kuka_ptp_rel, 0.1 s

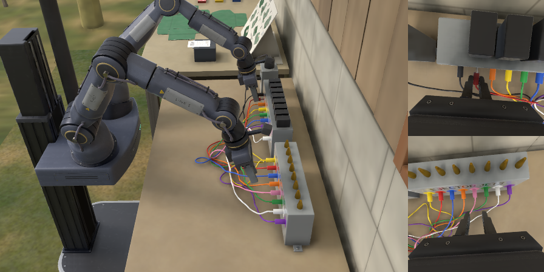R joints 7 32 -10 82 -13 43 -10, 590 -360 943, 34 0 -94, 0 -100 0, 27. L joints -7 49 -3 74 -26 46 19, 638 178 881, 27 0 -96, 0 -100 0, 12. Torso joints 482. Base. Camera 509 -1261 1741, -5 81 -59, 100 3 -4

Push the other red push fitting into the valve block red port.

R: PTP_REL {A1 0.00, A2 0.06, A3 0.00, A4 -0.06, A5 0.01, A6 0.02, A7 0.00}
L: PTP_REL {A1 0.08, A2 0.71, A3 0.02, A4 -1.26, A5 0.04, A6 0.14, A7 -0.19}
L: GRIP(0.1)
